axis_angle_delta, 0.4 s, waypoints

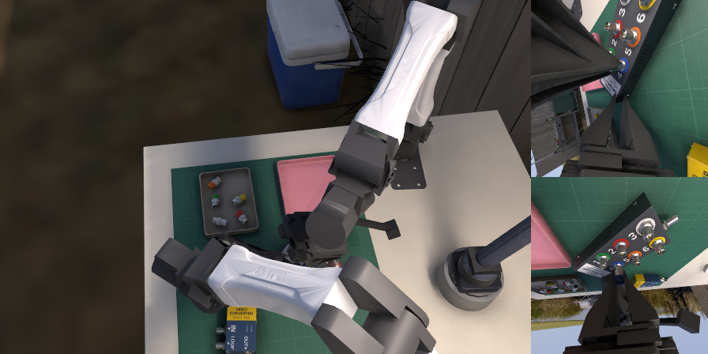R 272 -29 878, 48 16 -86, -31 95 0, 13. L 324 -44 854, -39 -67 -63, 31 55 -78, 13. Camera 364 369 1719, -2 -56 -83, -100 4 0

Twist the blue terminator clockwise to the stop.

right position: 0.0 0.1 -0.1; rotation: -0.01 0.00 -1.00 26.7; gripper: 1.1
left position: 0.0 0.0 0.0; gripper: 1.3
